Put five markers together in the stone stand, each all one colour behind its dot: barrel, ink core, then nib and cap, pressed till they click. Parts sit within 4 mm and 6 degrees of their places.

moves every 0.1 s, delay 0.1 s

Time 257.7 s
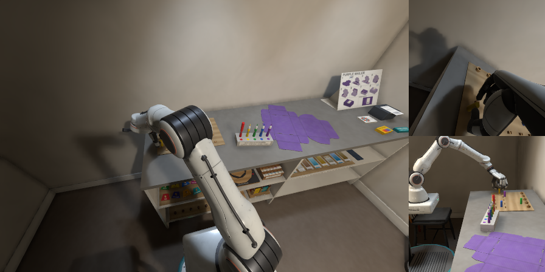C544 R435672414508600499511500599011t524542654i525589656m509561605r486557594l470556584e493560313

Rt500504500i501495500
Rt500504500i501495500
Rt500504500i500495500
Ri500495500
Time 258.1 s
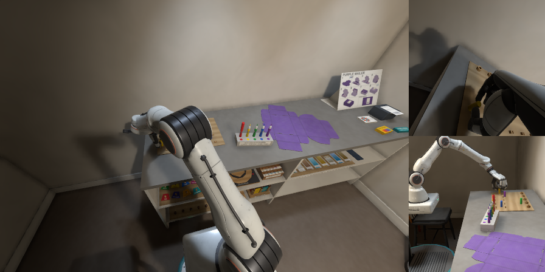C544 R435673414508600499511500599005t524546654i526583657m509561605r486557594l470556584e492560313

Rt500500499i500499499
Rt501502499i501497498m500500498r500500497l501500498
Rt501505498i501495497m500500495r500500496l501501496
R501498499r500500496
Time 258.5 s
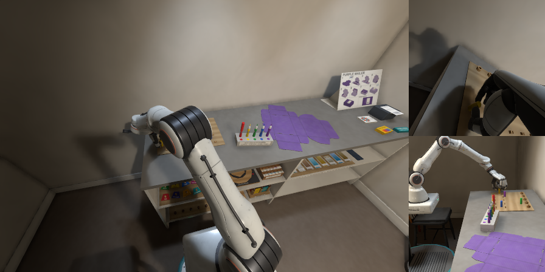C544 R435673414508600499511500599004t524546654i526582657m509561605r486557593l470556584e492560313

R501493499t501507498i501494498m500500495r500500496l501501496
R501485500m500500496r500500496l501501497
R501477500t500506498m500500496r500500496l500501497
R501473499m500500496r500501496l500500497
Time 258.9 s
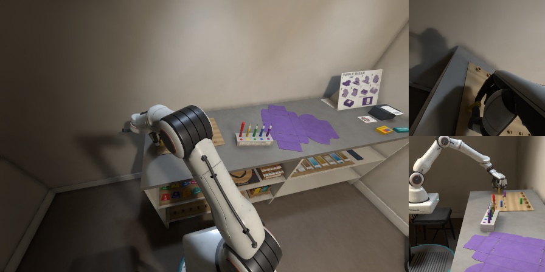C544 R435671414508600500511500599002t525548654i526581657m509562598r486557588l470557579e493559313

R501473499m500500496r500501496l500500497
R501475500m500500496r499501496l500501497
R501485500499500500500t501506498i501494497m500500496r499501496l500501497
hold
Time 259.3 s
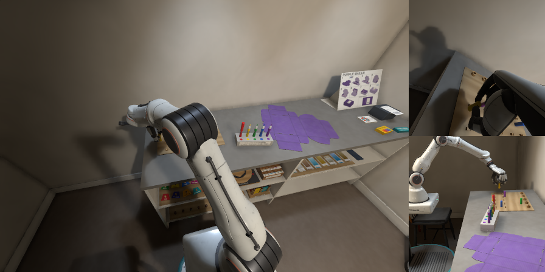C544 R435660414508600500511499599002t524548654i526581657m509562593r486558583l470558575e495556310

Rm500502498r500502498l500501498
R502499499
R503498499
R512496500m500501499r499502499
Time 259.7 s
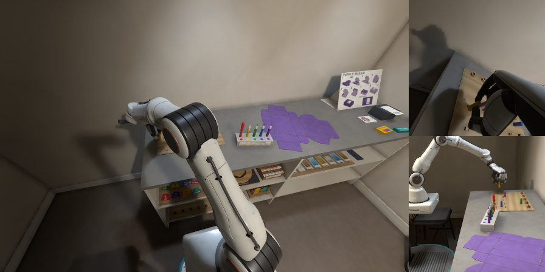C544 R435659414508600499511500599003t524548654i526581657m509563590r486559580l469559573e496556310

R524493501500501500500
R538490503500502500500
R547488503501502500500
R551487503501503500500
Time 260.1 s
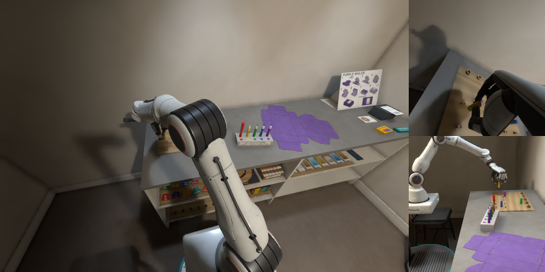C544 R444656415508600499512500599003t524548654i526581657m509564589r485561579l469559572e501552308

R552486503500504500500
R551487504500504500500
R552487504500504499500
R551487503500504499500
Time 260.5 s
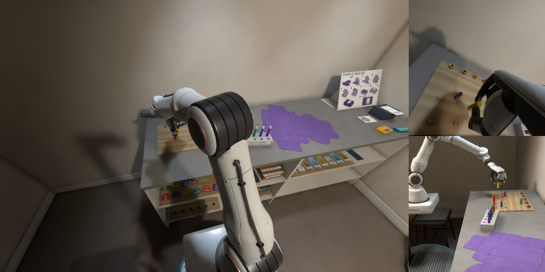C544 R466651417507600500517499599003t524548654i526581657m509564589r485561579l469559572e511546303

R552486503500504499500
R552487503501504499500
R552487503501505499500
R552487503500505499500
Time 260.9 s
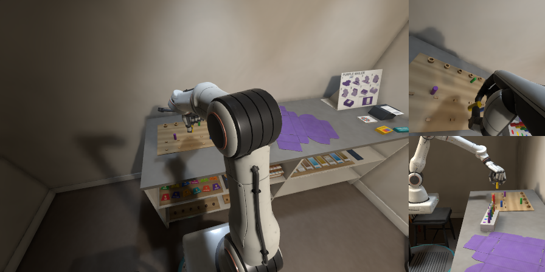C544 R488646418508600500523499597003t524548654i526581657m509564589r485561579l469559572e520542298

R551487503500505499500
R551486504501505499500
R551487503501504499500
R551487503501504499500
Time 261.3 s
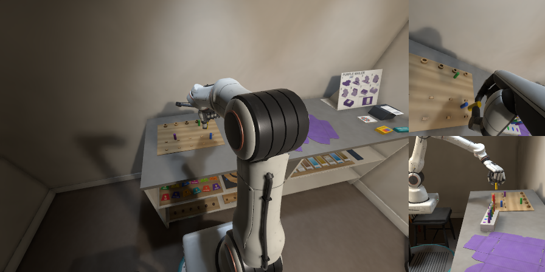C544 R510640420508600500530498595003t524548654i526581657m509564589r485561579l469559572e526539294

R551487503500505499500
R551487504500505499500
R551487504501504499500
R551487503501504498500
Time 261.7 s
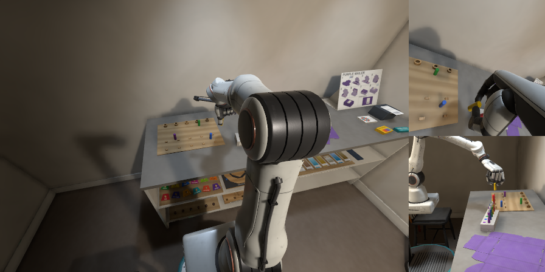C544 R532635422508600500536498593003t524548654i526581657m509564589r485561579l469559572e531539292

R552486503501504498500
R551487503501504499500
R551488503500503499500
R550493503500503499500
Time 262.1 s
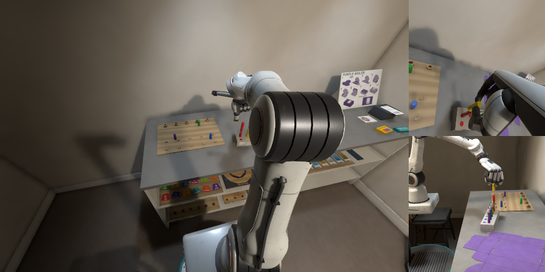C544 R554630424509600500541496591003t524548654i526581657m509564589r485561579l469559572e535538292

R546500503501503499500
R529510502501502499500
R513517500
R504514499
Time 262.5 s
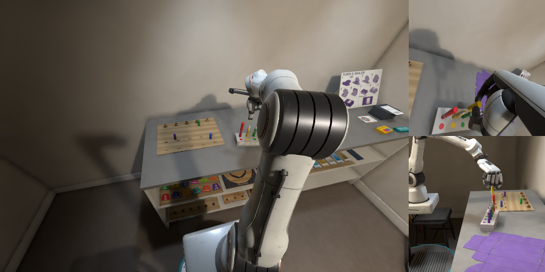C544 R572630425509600500544496590003t524548654i526581657m509564589r485561579l469559572e538540295

R501505499
R500500499
hold
hold
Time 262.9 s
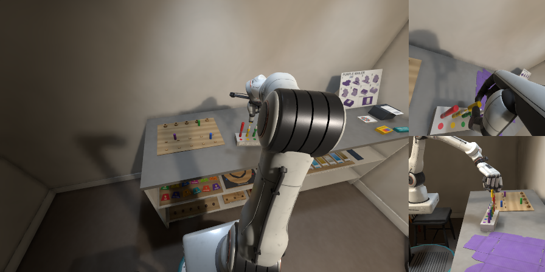C544 R574634425509600500544496590003t524548654i526581657m509564589r485561579l469559572e539540296

hold
hold
R498499499
hold
hold
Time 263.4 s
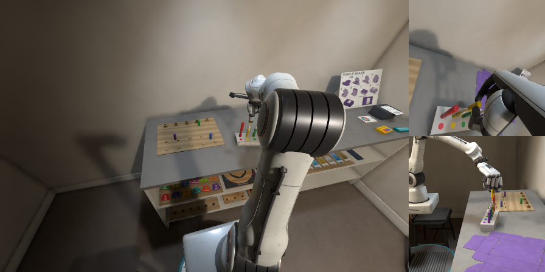C544 R573634425510600500544496590003t524548654i526581657m509564589r485561579l469559572e539540296

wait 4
R501502498
R501505498
R501506499
R500506499
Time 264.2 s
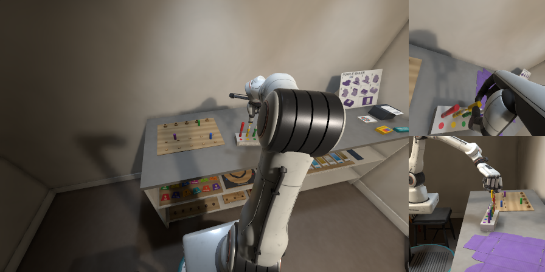C544 R574635425510600500544496590003t524548654i526581657m509564589r485561579l469559572e539540296

R500509499
R499511499
R500512499
R500512499
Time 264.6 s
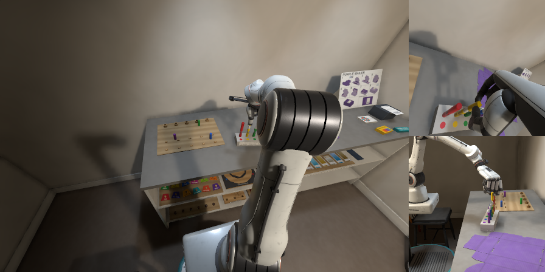C544 R574639425510600500544496590003t524548654i526581657m509564589r485561579l469559572e539541298

R500511499500500501500
R500509499
R500506498
R500504498t502506498
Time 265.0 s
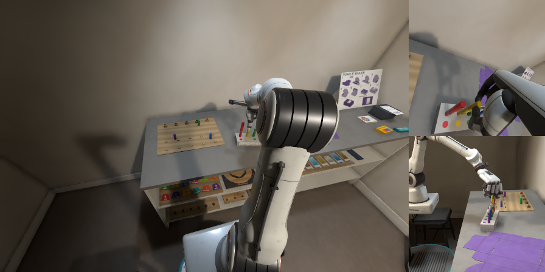C544 R574644425509600500544496590003t524548654i526581657m509564589r485561579l469559572e540541300

hold
R500500500
hold
hold
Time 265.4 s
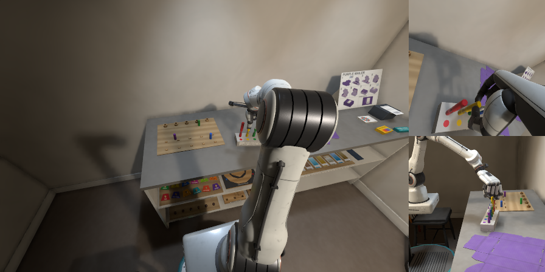C544 R574646425509600500544496590003t525548655i526581657m509564589r485561579l469559572e540542300

hold
R500498499t501504499i500495498
Rt500501499i500498499
R500498499t500499500i500501500
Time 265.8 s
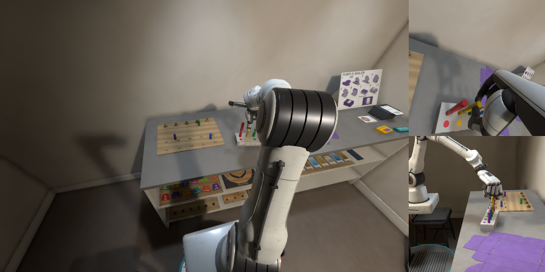C544 R574646425509600500544496590003t525548655i526581657m509564589r485561579l469559572e540542300

R500497499t500499500
R499492498t500498500i500502500
R499488498t500498500i500502500
R499485499t500494500i499508499m500499502r500499502l500499502
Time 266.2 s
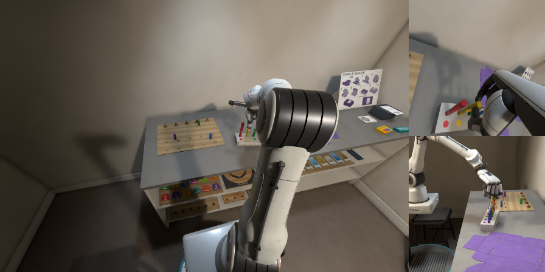C544 R574644425509600500544496590006t525546655i526582657m509564589r485561579l469559572e540541299

R501487501t500495500i499508499m500499508
R503490505t500498500m500497511r500497508l501497507
R505496509t499501500m500498511r500498506l501499504
R506501510m500500508r501496506l501498507
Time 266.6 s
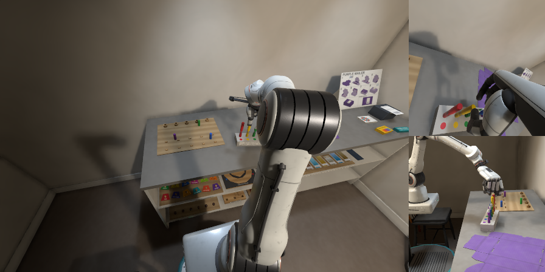C544 R574639426509600500544496590014t525541655i525590656m509562596r486559583l468558575e540541299

R505503509r501498505l501499506
R503503505t500501500m500501503
R501504501r500500503
R500508498r499501502l501500501
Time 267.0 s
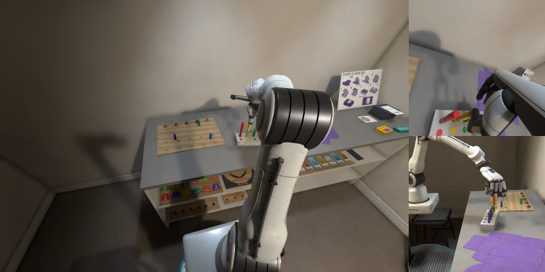C544 R576640430509600499544497590013t524542655i525591656m509562604r487556591l470556583e541543303

R499511498i500499500r499501502
R499514497l500500501
R500517496r500501502
R501519496t501495504
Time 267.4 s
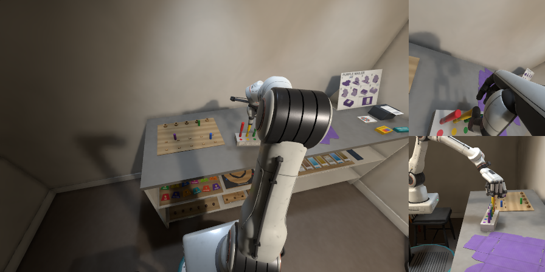C544 R576642430509600500544496590008t524547651i525591656m509562605r486557593l470556584e541543304

R501520497t501492506r500500501
R500519497t501490507
R501517497t501488510
R501511497t501487511
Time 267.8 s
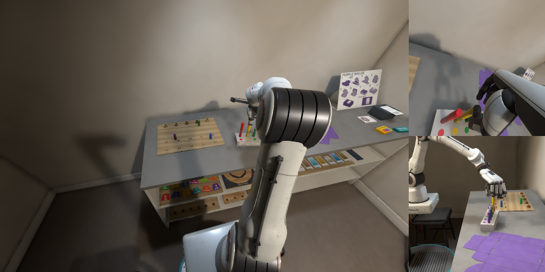C544 R576643431508600501544496590006t524549648i525590656m509562605r486557594l469556585e541543304

R501504498t500487511
R501498499t500487510
R500493499t500489508
R498493495
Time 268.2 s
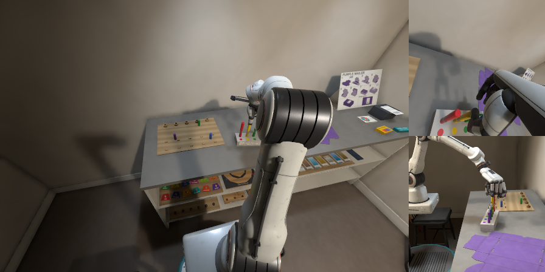C544 R576641430508600500544497590014t525541656i525590656m509562605r486557594l469556585e541543303

R496495490t500496502
R494498487t500500499
R494499487t500506496
R496504491t500508495
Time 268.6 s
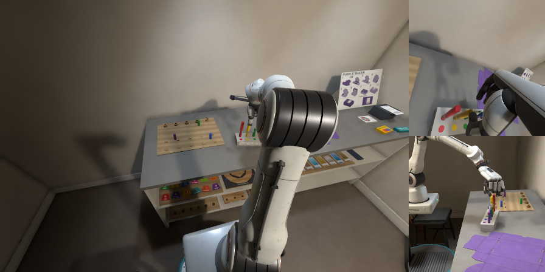C544 R574639427509600500544496590021t524534660i525590656m509562605r486557594l469556585e540541299

R498510496t500507496
R500515499
R501516500
R501511499
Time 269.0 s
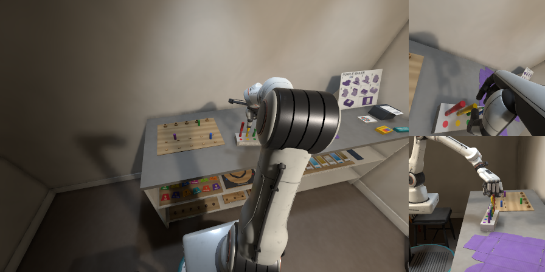C544 R573643425509600500544496590013t525542655i525590656m509562605r486557594l469556585e539541299

hold
hold
hold
hold
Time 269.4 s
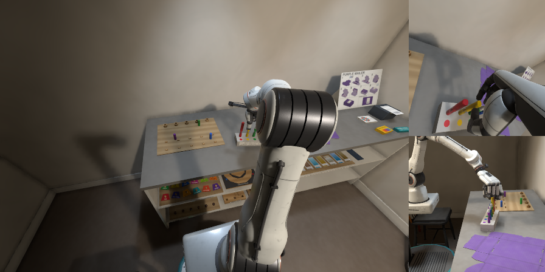C544 R573646425509600500544496590012t525542655i525590656m509562605r486557594l469556585e540542300

hold
Ri500498500
Rt500503499i500495500
hold
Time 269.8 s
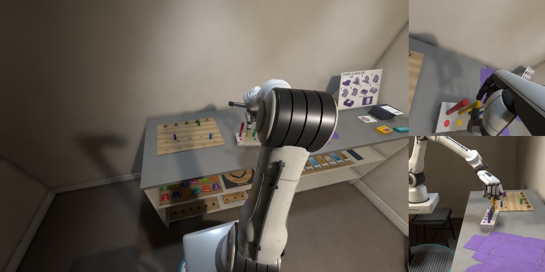C544 R573646425509600500544496590012t525543655i525590656m509562605r486557594l469556585e540541300

Rt500504500i501495500
Rt500503500i501495500
Rt500503500i501495500
Rt500503500i500495500
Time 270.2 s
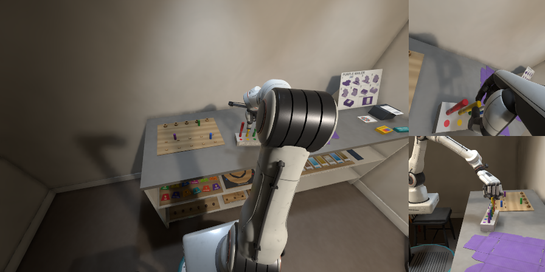C544 R573646425509600500544496590005t525547655i526583657m509562605r486557594l469556585e540541300

Rt500500499i500499499
Rt500502498i500498498m500500498r500501497l501500498
Rt501504497i501496497m500499495r500500496l501501496
Rt501505498r500500496
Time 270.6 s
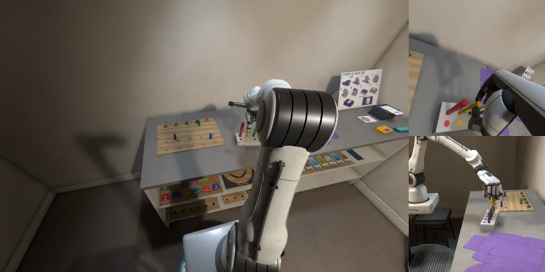C544 R573646425509600500544496590004t524547654i526582656m509562604r486557593l470556584e540541300

R500496499t501506498i501494498m500500495r500500496l501501496
R500494499m500500495r500500496l501501497
R500494499r500501496l501501497
Rm500500496r500501496l500501497
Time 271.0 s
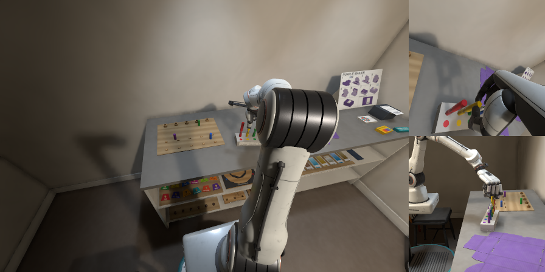C544 R574645425509600500544496590002t525548654i526581656m509562597r486557587l470557579e540541300

Rm500500496r500501496l500501497
hold
R499501499t500504499i500496499m500500498r500500498l500500498
R499504499t500501500i500499500m500500501r500500501l500500501
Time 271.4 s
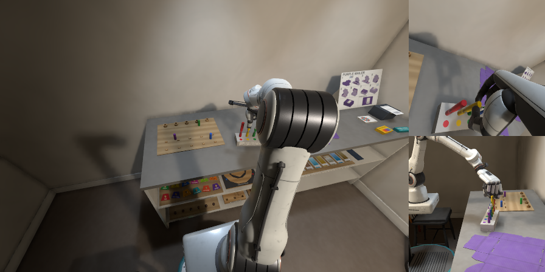C544 R573644425509600500544496590002t525548654i526581656m509562593r486558583l470558576e540541299

R500507499t500499500i500501500m500500502r500500502
R500506499
Rt500498499i500502499
Rt500497500i500502500
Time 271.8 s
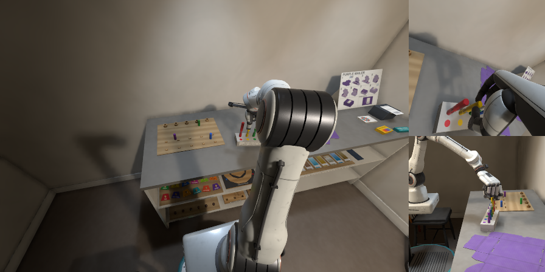C544 R573647425509600500544496590004t525547654i526582656m509562594r486558585l469558577e540542300

Rt500494500i499508500m500500502r500500501l501499501
Rt500494500i499509500m500500506r500500503l500499502
Rt500497500i499507500m499500508l500500503
Rt500499501m499500507r499500503l500499502
